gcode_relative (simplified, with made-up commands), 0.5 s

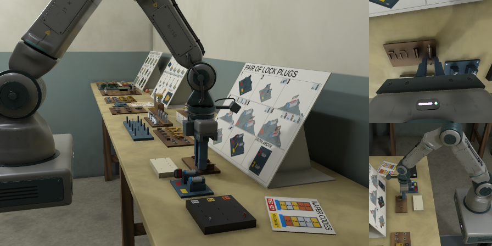R 490 -96 28, 0 1 -100, 1 -100 -1, 18. Camera 205 -948 331, 27 94 -22, 96 -27 0

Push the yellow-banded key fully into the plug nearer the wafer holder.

G91 G1 X0.1 Y-0.1 Z11.7 A0.0 B0.0 C0.0 S0.0
